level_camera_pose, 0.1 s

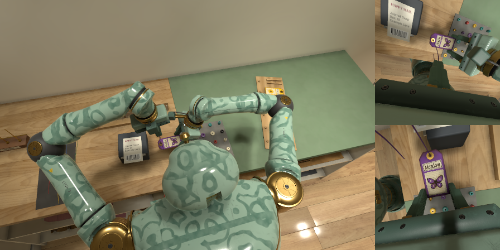R -15 841 426, -39 91 -12, -27 1 96, 49. L -85 704 382, 17 98 4, 95 -18 27, 0. Base. Camera 964, 2 86 51, 100 -2 0
R496710356461591488473501596049 L479676346517598504595482527000 B500500500

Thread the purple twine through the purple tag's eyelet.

R496707357461591488473501596040
